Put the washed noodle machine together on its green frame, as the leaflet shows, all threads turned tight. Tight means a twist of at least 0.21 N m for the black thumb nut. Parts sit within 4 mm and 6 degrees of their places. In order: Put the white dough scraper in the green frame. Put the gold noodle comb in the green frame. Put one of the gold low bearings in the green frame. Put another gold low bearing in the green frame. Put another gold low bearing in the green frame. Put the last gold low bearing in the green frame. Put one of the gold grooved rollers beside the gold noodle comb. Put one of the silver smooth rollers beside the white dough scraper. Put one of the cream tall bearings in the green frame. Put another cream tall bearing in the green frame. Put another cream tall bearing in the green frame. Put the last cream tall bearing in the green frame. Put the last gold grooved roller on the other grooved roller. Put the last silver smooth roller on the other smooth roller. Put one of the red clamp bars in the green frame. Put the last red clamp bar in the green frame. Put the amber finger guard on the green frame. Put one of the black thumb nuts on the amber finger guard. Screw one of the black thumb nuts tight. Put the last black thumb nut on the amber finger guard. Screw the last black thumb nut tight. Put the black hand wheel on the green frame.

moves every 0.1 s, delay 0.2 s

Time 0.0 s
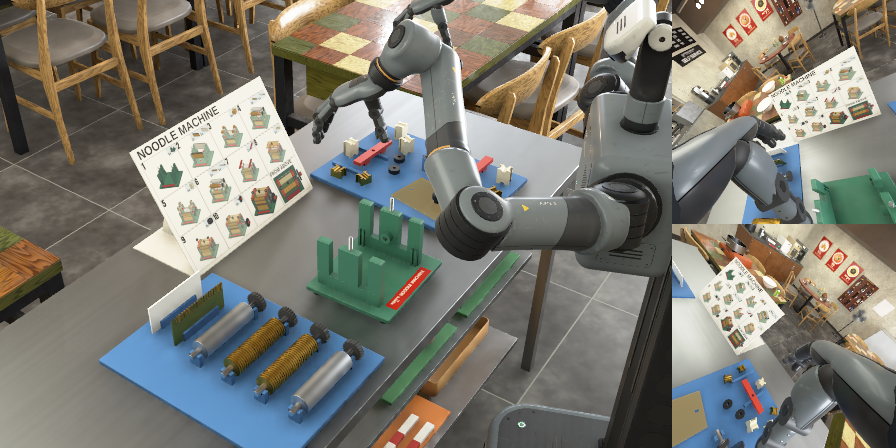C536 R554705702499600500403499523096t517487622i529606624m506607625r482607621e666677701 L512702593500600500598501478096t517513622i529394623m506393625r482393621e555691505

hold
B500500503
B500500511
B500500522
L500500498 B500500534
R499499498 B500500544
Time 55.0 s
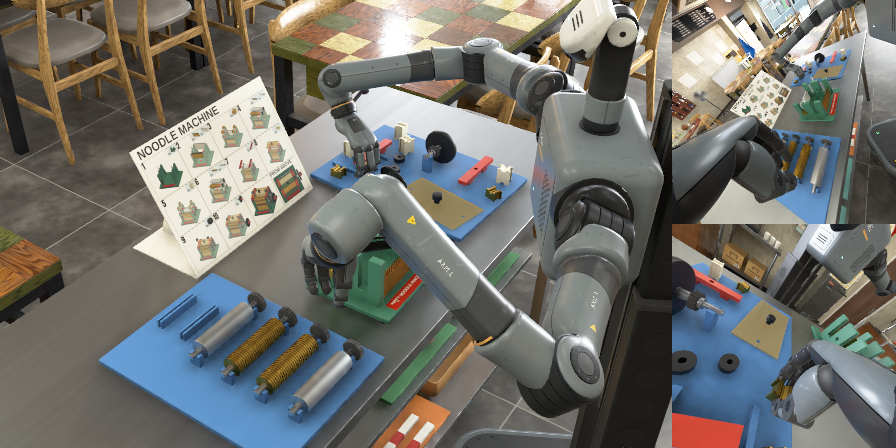C536 R522777686501600500555500417019t516528623i525563625m506564625r486558621e587711688 L504708486500600500525500403015t517469623i525438625m506437624r486437621e578708443

R504454487500490500500
R507465474500481500500 L500500500
R509476465500475499500
R509482463500473499500e495487497
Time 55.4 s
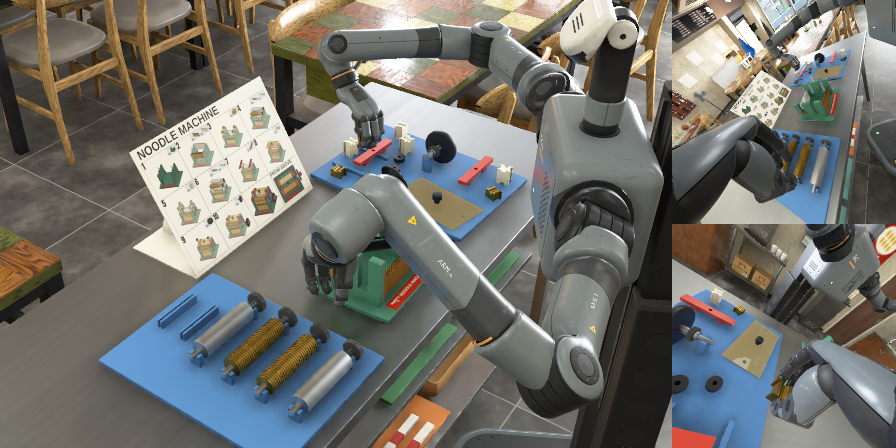C536 R523756682500600500565500424019t516528624i525563625m506564624r486558621e590702689 L504707486500600500525500403015t517469623i525438625m506437624r486437621e577709443

R510485462500473499500e494482497
R510485462500473500500e492483496
R510486462500472500500e489483494
R510486463500473499500e489481493
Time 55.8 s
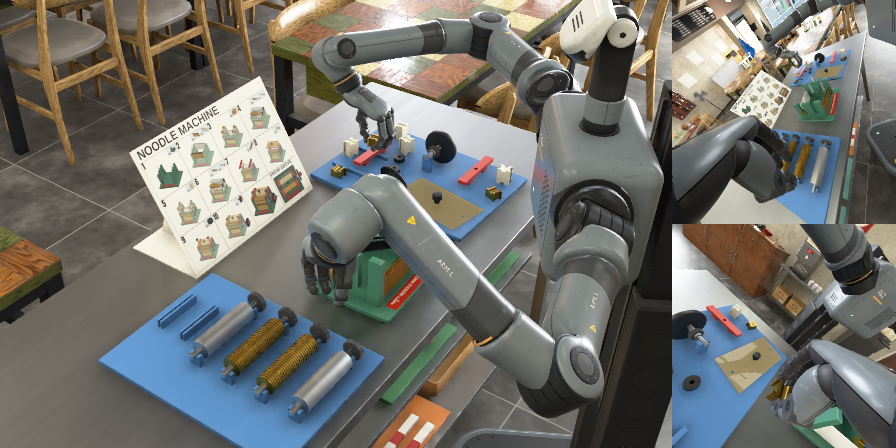C536 R527748665500600501590501456019t516528624i525563625m506564624r486558621e588696689 L504707486500600500525500403015t517469623i525438625m506437624r486437621e577708443

R510486463499473499500e486479491
R510486462499473499500e486478490
R510486463500473500500e485478488
R510486463500473500500e484479486
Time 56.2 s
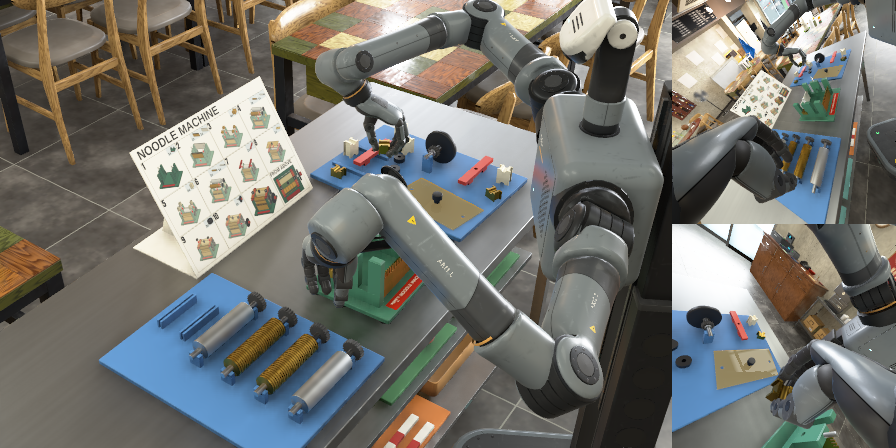C536 R531742648500600500600500497019t516528624i525563625m506564624r486558621e583688686 L504707486500600500525500403015t517469623i525438625m506437624r486437621e577708443

R510486462500473500500e483480484
R510485462500473500500e482480482
R510485463500473499500e481481480
R510486463500473499500e481481478
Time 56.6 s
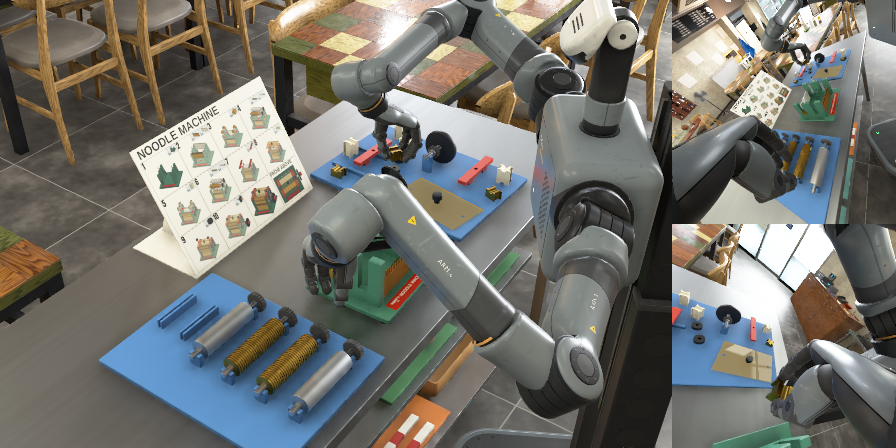C536 R536736631499600501592501538019t516528624i525563625m506564624r486558621e576679679 L504707486500600500525500403015t517469623i525438625m506437624r486437621e577709443

R510492463499473500500e482481476
R510502463499473500500e483481474
R508516471500479500500e484485474
R504529484500488500500e486497483
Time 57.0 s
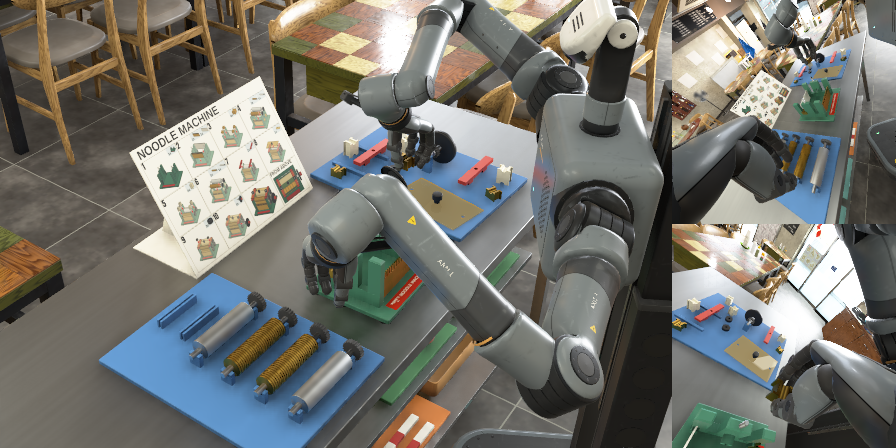C536 R540732615499600500568500573019t516528624i525563625m506564624r486558621e568670670 L504707486500600500525500403015t517469623i525438625m506437624r486437621e577708443

R501535494499495500500e488509493
R500535499e489515496
R500531501e492514498
R501526500
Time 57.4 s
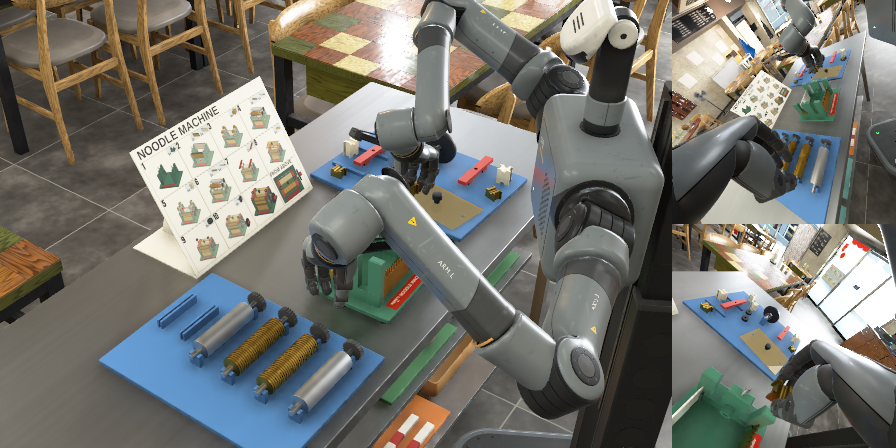C536 R541745608500600501555500583019t516528624i525563625m506564624r486558621e561668662 L504708486500600500525500403015t517469623i525438625m506437624r486437621e577708443

R501517499
R501507500
hold
hold
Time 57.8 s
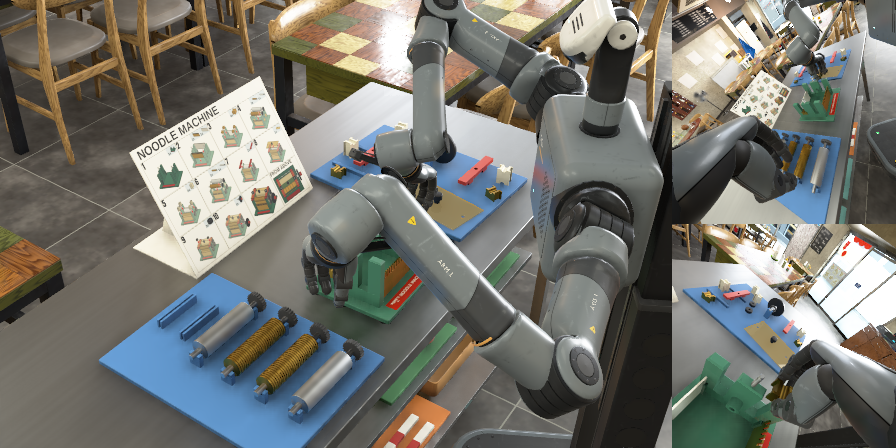C536 R541755608499600500555500583019t516528624i525563625m506564624r486558621e558674661 L504707486500600500525500403015t517469623i525438625m506437624r486437621e577709443

hold
R498500499501502501500
R497502499503503503500
R498506499
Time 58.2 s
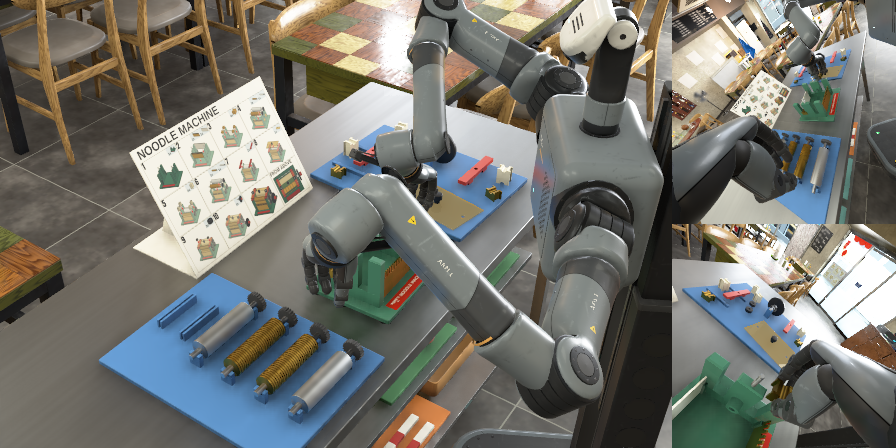C536 R542755608499600500556500583019t516528624i525563625m506564624r486558621e558674661 L504707486500600500525500403015t517469623i525438625m506437624r486437621e577709443

R499509500
R500512501
R501515500
R501518500i499491497m500496499r500498499
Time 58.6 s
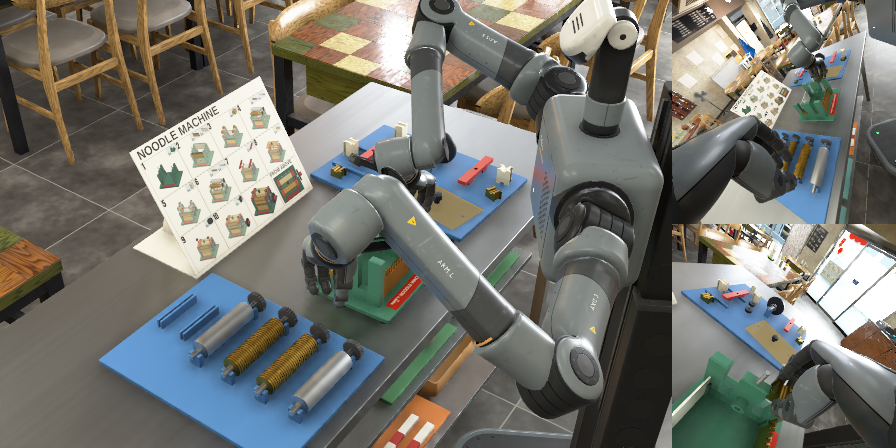C536 R541758608497600503558499582019t516528624i525563625m506564624r486558621e556675659 L504707486500600500525500403015t517469623i525438625m506437624r486437621e577709443

R500521500
R500522500e494510496
R500522499e494509495
R500521499e494511495
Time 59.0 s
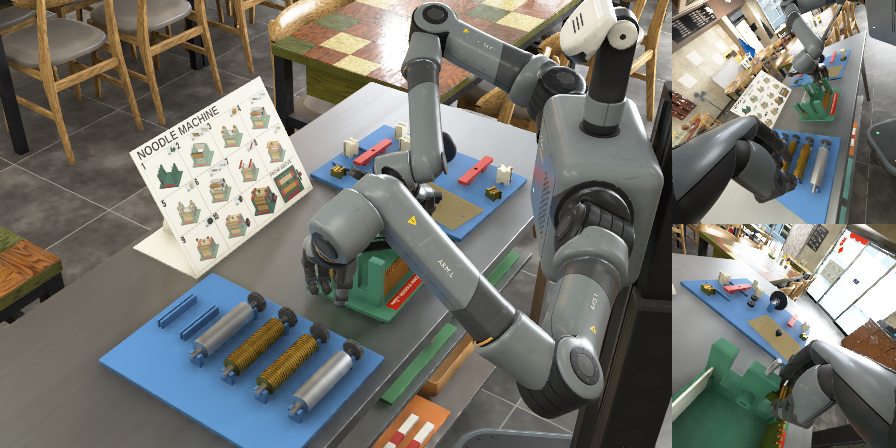C536 R541766608497600503558499582019t516528624i525562625m506564625r486559621e554680659 L504707486500600500525500403015t517469623i525438625m506437624r486437621e577709443

R500519499e495510496
R500515499
R500510499
R500504499
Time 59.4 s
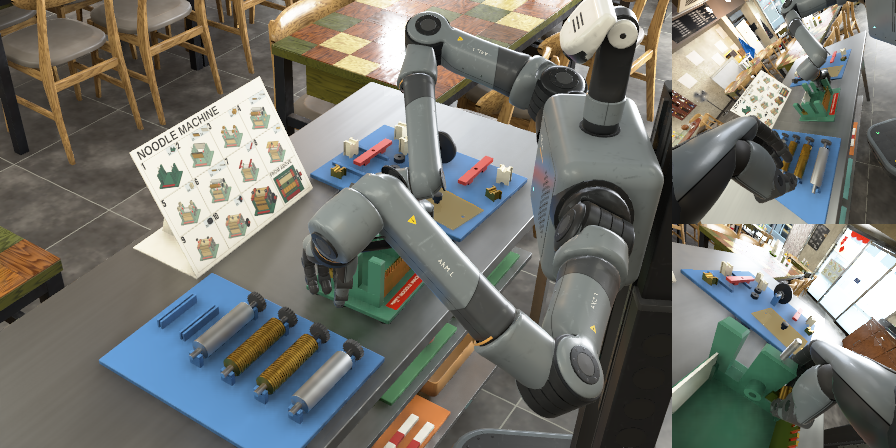C536 R541775608497600503558499582019t517528624i525562625m506563625r486559621e551684657 L504707486500600500525500403015t517469623i525438625m506437624r486437621e577708443

hold
R500500499
hold
Rt501510498i500494498m500498499
Rt500503500i500498500m500499500r500499500
Rt500499500i500501500m500501500r500501500
Rt500499500i500501500m500501500r500501500
Rt500498500i500502500m500502500r500502500
R500500500t500498500i500502500m500502500r500502500
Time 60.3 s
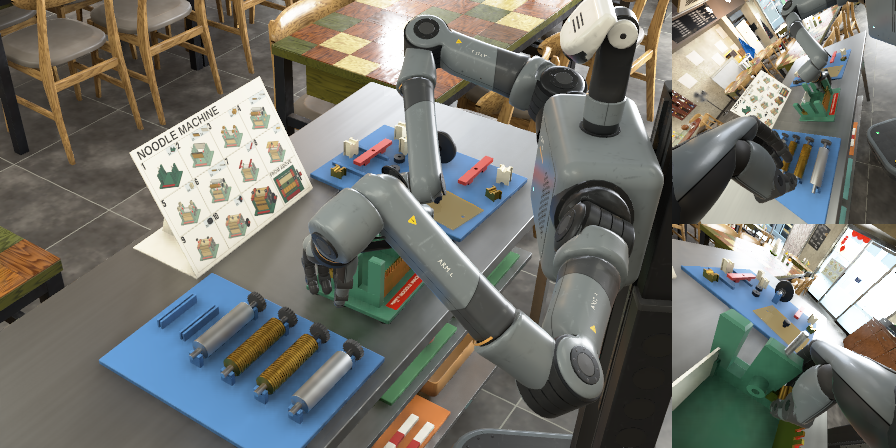C536 R541777608497600503557499582021t516527624i525564625m506565625r486560621e551686656 L504707486500600500525500403015t517469623i525438625m506437624r486437621e577709443

Rt500495500i501506500m500506500r500505499
Rt500497500m500505500r499510499
Rr499508500
hold
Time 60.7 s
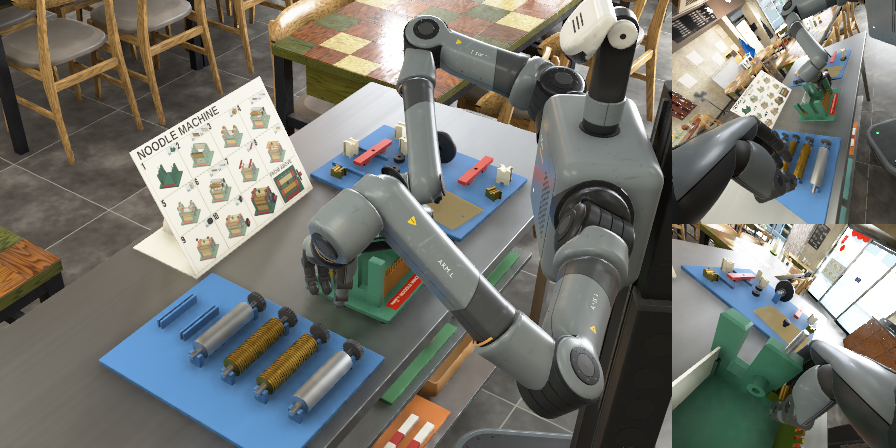C536 R541777608497600503558499582029t516523624i525568625m506569625r486564621e551686656 L504707486500600500525500403015t517469623i525438625m506437624r486437621e577709443

hold
hold
R500498500
R500489501
R500478501
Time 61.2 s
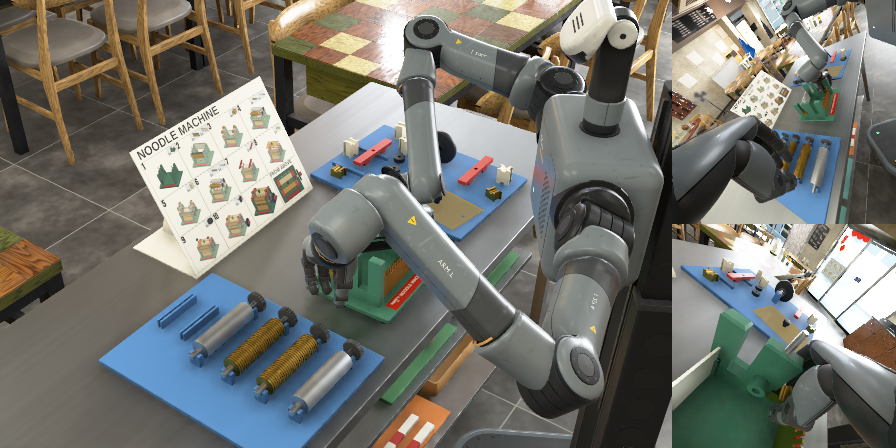C536 R541777608497600503558499582032t516523624i526571625m506571625r485571621e551686656 L504707486500600500525500403015t517469623i525438625m506437624r486437621e577709443

R500473501
R500473500
R500474500
R500474500
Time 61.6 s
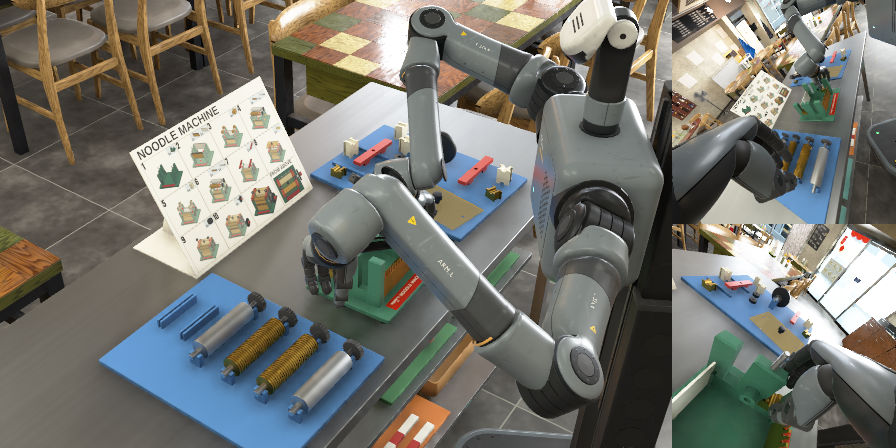C536 R541768608497600503558500582032t516523624i526571625m506571625r485571621e553681658 L504707486500600500525500403015t517469623i525438625m506437624r486437621e577709443

R500471500e508483502
R500468501e509481502
R499461504501505500500e513480505
R497457508500512499500e516481508
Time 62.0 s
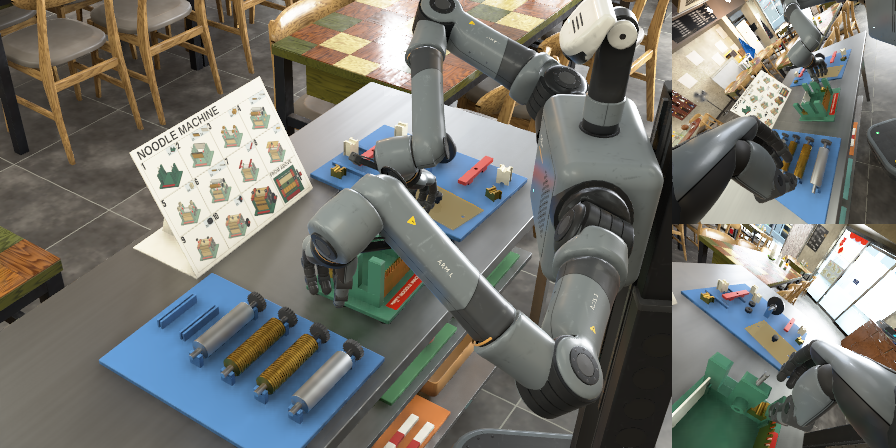C536 R541755608497600503558500582032t516523624i526571625m506571625r485571621e556675660 L504707486500600500525500403015t517469623i525438625m506437624r486437621e577709443

R495465513500519499500
R494476517500525500500
R493484519500528500500
R493488519500528499500
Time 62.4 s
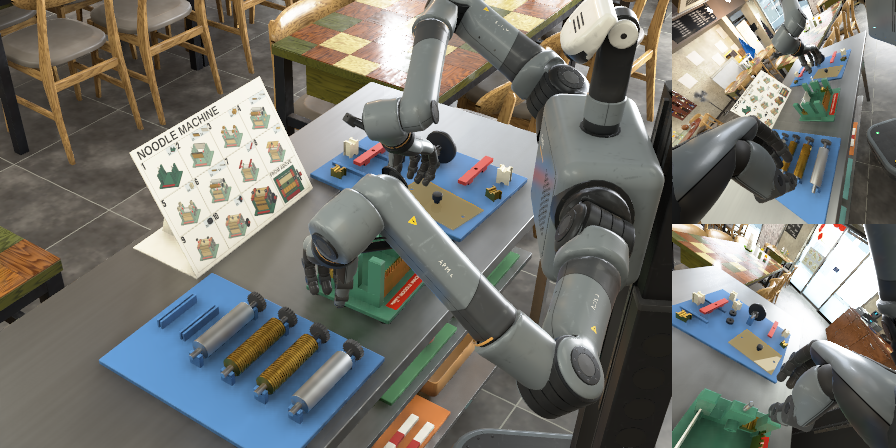C536 R539739612498600503574500567032t516523624i526571625m506571625r485571621e563667664 L504707486500600500525500403015t517469623i525438625m506437624r486437621e577708443

R494490519500528499500e515498512
R494490518500528500500e516497512
R494489518500528500500e516499512
R494489519500528500500e516500512
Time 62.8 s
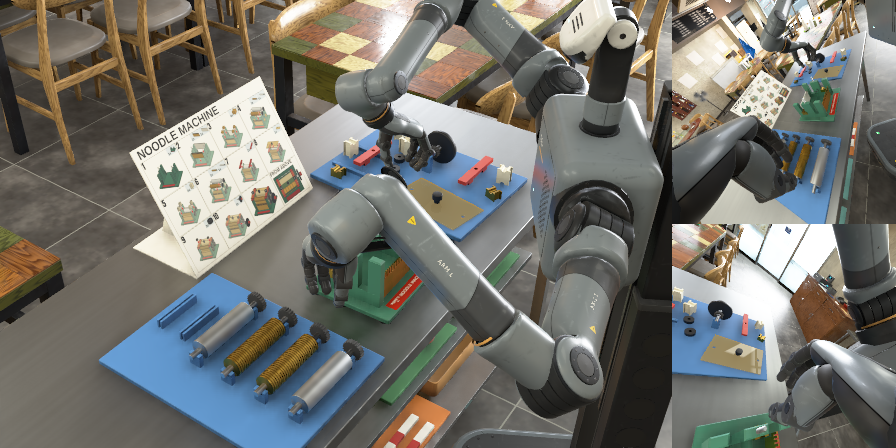C536 R536733621500600503595499530032t516523624i526571625m506571625r485571621e570667670 L504708486500600500525500403015t517469623i525438625m506437624r486437621e577709443

R494490519500527500500e517501512
R494490519500527500500e517501511
R494490518500527501500e517501511
R494489518500528501500e518501511
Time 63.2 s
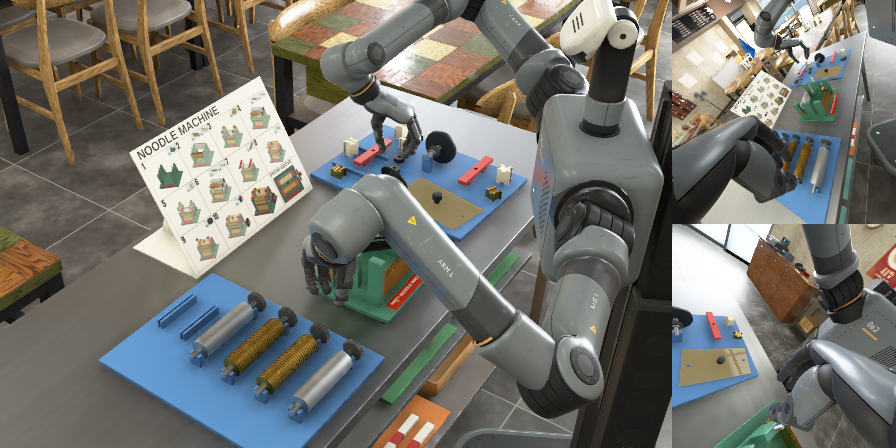C536 R534729629501600503599499488032t516523624i526571625m506571625r485571621e577666675 L504707486500600500525500403015t517469623i525438625m506437624r486437621e577709443

R494489519499528500500
R493490519499527500500
R494490519500527500500
R494490518500528501500
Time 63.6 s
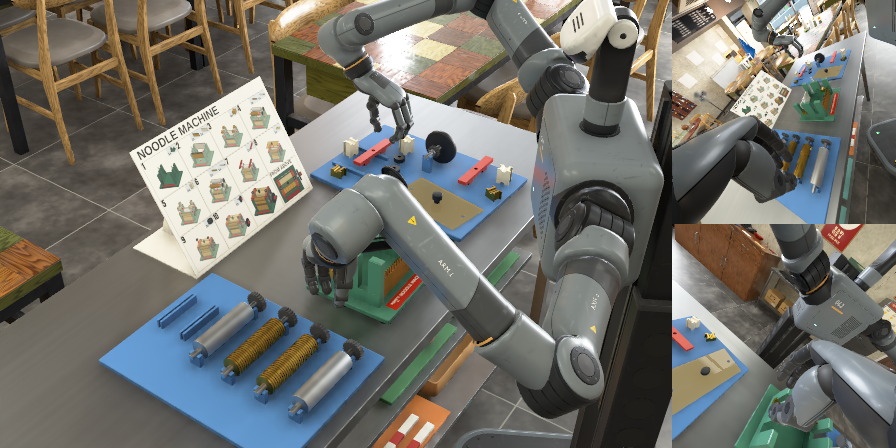C536 R531724637501600501585499447032t516523624i526571625m506571625r485571621e585667680 L504707486500600500525500403015t517469623i525438625m506437624r486437621e577708443

R494489518500528501500
R494489518500528501500
R494489518500528501500
R494489519500527500500
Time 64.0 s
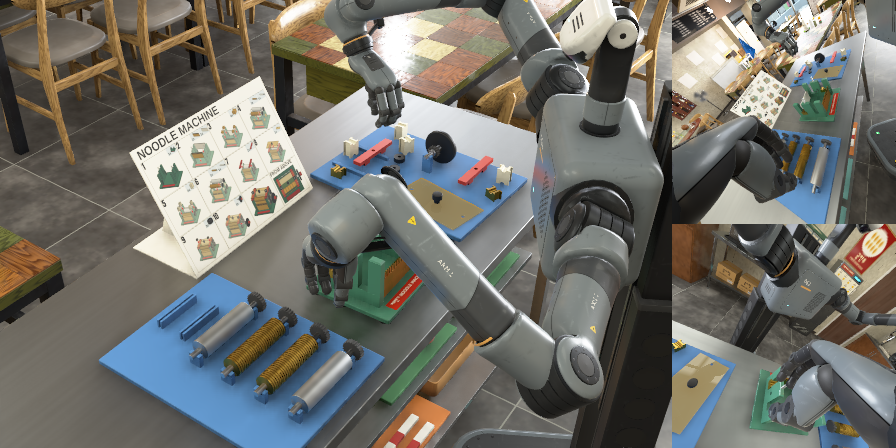C536 R528719645501600500555500417032t516523624i526571625m506571625r485571621e594669684 L504707486500600500525500403015t517469623i525438625m506437624r486437621e577708443

R494489519500527500500
R494490518500528501500
R494489518500528501500
R495489518501527501500
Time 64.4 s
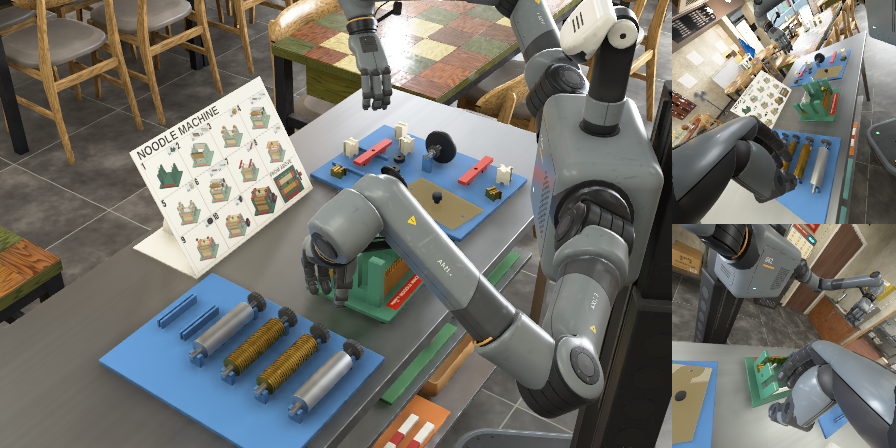C536 R525714654501600500516500401032t516523624i526571625m506571625r485571621e602671686 L504707486500600500525500403015t517469623i525438625m506437624r486437621e577708443

R495490518501527501500
R494490517500526501500
R495492513500520501500
R497494509500514501500
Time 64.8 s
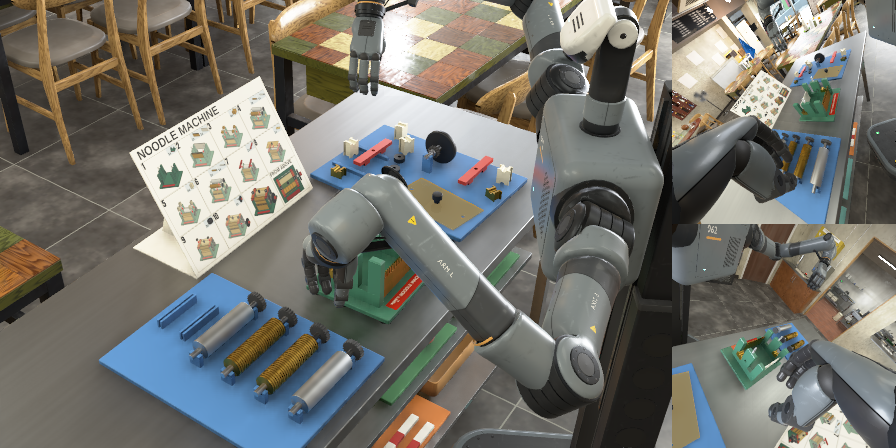C536 R523710662501600500473500404032t516523624i526571625m506571625r485571621e611673688 L504707486500600500525500403015t517469623i525438625m506437624r486437621e577708443

R498497505500507500500
R499499502500502500500
hold
hold
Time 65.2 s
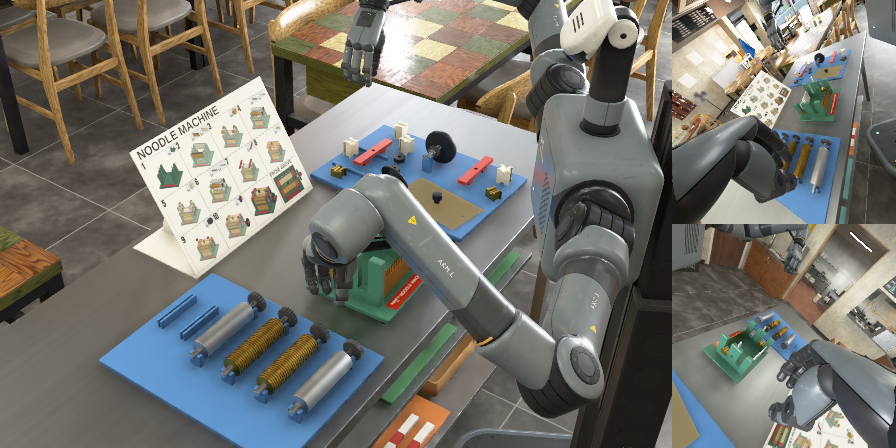C536 R522707665500600499457500410032t516523624i526571625m506571625r485571621e615674688 L504707486500600500525500403015t517469623i525438625m506437624r486437621e577708443

B500500499
B500500492
B500500479
R501500501 L500500501 B500500464
L500499503500501500500 B500500450
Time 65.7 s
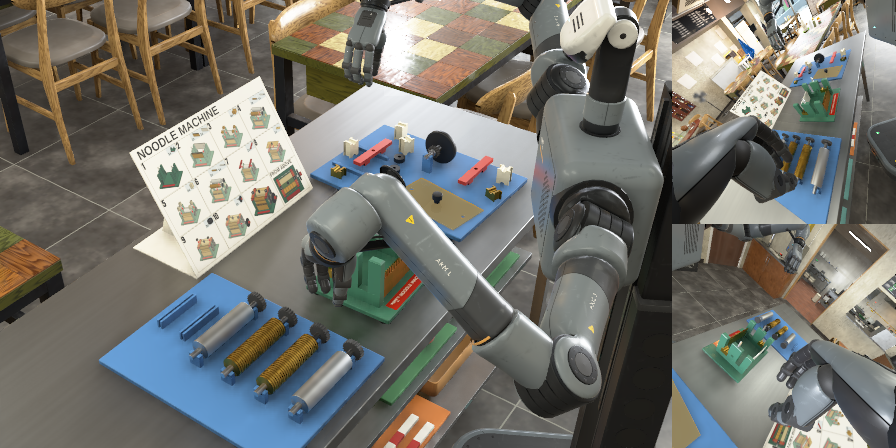C536 R523707667500600500455500410032t516523624i526571625m506571625r485571621e616674688 L503707487500600500524500403015t517469623i525438625m506437624r486437621e577708443

L500499503 B500500440
B500500433
R501500500 B500500429
R501500500 L500500500 B500500427
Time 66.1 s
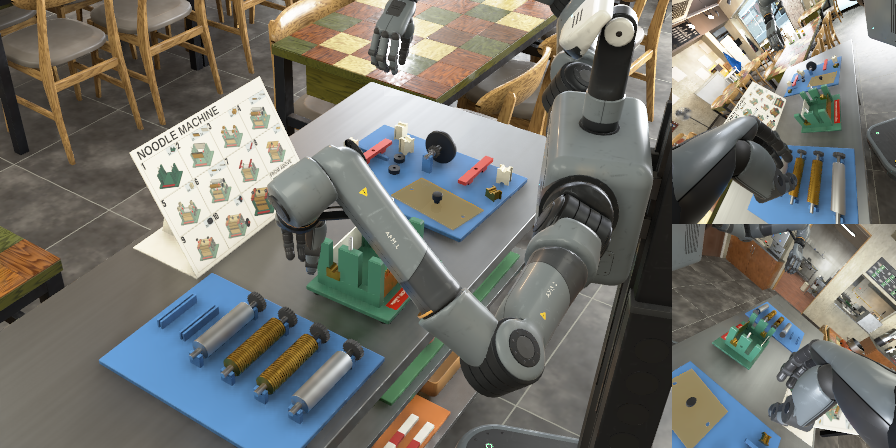C536 R541707682500600500442500419032t516523624i526571625m506571625r485571621e634674689 L492707509500600500507500400015t517469623i525438625m506437624r486437621e560708452

R501500500 B500500429
B500500434
B500500442
B500500453
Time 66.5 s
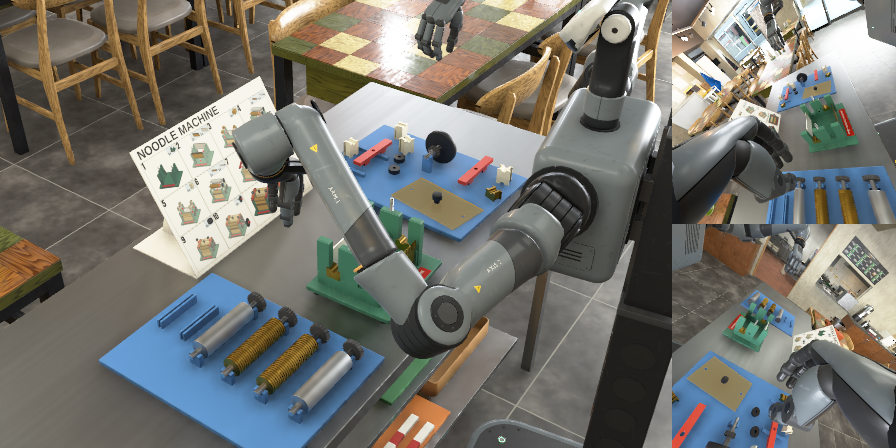C536 R569708699500600500426499433032t516523624i526571625m506571625r485571621e661674685 L484707540500600500485500401015t517469623i525438625m506437624r486437621e537708470

L500500498 B500500466
R499499498 B500500480
R498499498 L500500498
R498500499 L499500498
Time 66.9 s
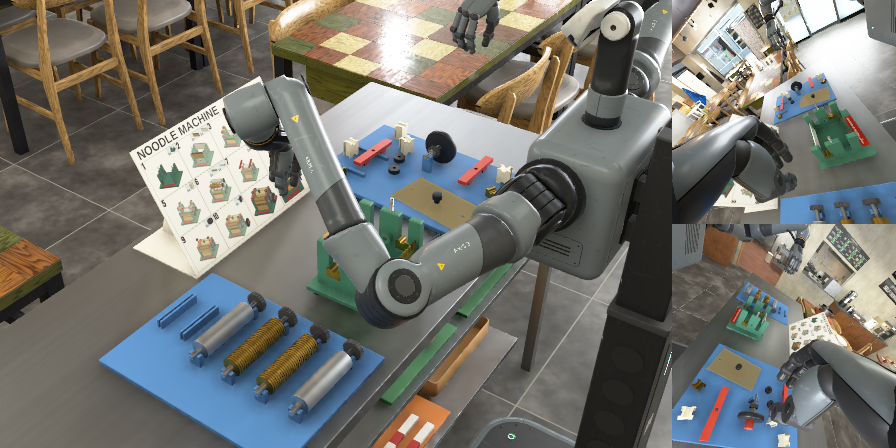C536 R587708706499600500417499444032t516523624i526571625m506571625r485571621e679674679 L482707560500600500472500404015t517469623i525438625m506437624r486437621e524708485

hold
hold
L501500500
hold
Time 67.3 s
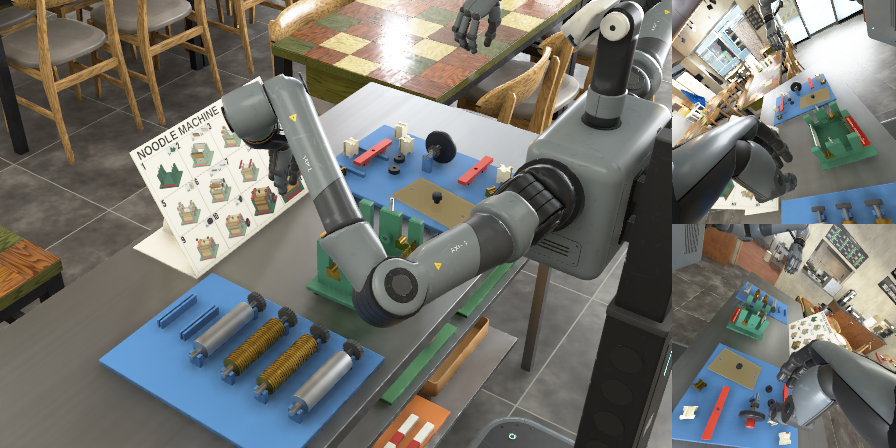C536 R587708706500600500417500444032t516523624i526571625m506571625r485571621e680674678 L482707560500600500472500404015t517469623i525438625m506437624r486437621e524708486

hold
hold
L504488503500501500500t500504500i500495500m500496500r500496500
L509479509500502500500t500509500i501491500m500491500r499491500
L521490520500504500500
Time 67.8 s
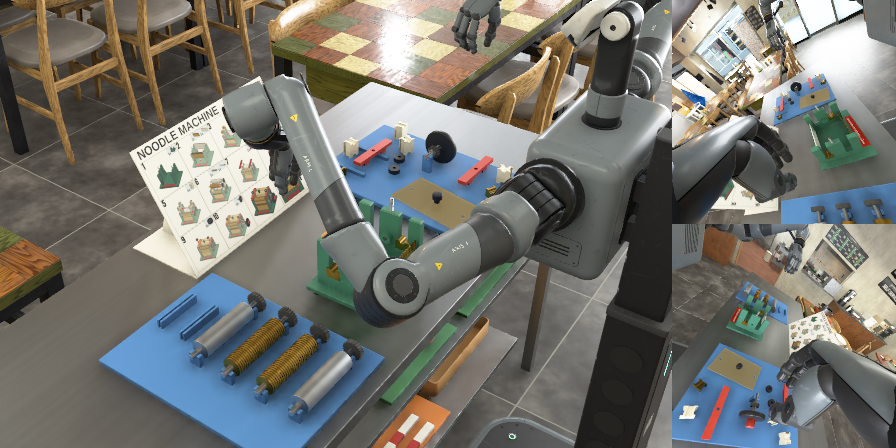C536 R587708706500600500417500444032t516523624i526571625m506571625r485571621e680674679 L482707559500600500472500404015t517469623i525438625m506437624r486437621e524709486

L532506529500505500500
L535516532500506500500
L535519532500507500500
L536520533501507500500
